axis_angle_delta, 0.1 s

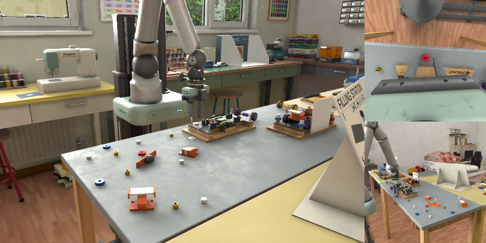R 329 61 37, 1 0 -100, -17 99 0, 41. Camera 1189 -623 373, -77 56 -31, 58 81 0

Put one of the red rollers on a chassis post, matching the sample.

position: 0.0 0.0 -1.8; rotation: 0.14 0.97 0.21 0.1
